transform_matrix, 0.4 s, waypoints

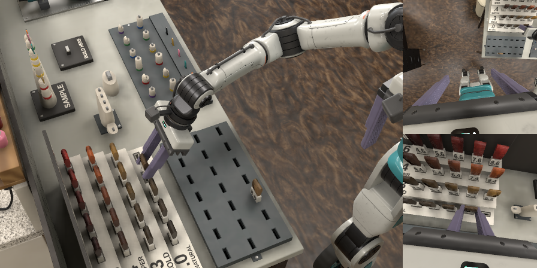R 568 -464 857, 49 -9 -87, -18 -98 0, 33. L 372 12 1297, 0 0 -100, 0 -100 0, 128. Camera 869 206 1991, -33 -48 -81, -83 56 1
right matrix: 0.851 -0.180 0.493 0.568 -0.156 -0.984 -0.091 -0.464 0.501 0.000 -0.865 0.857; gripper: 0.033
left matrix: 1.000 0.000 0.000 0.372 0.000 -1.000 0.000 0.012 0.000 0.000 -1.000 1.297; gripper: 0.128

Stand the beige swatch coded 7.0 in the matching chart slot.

right matrix: 0.851 -0.180 0.493 0.568 -0.156 -0.984 -0.090 -0.464 0.501 0.000 -0.866 0.841; gripper: 0.000
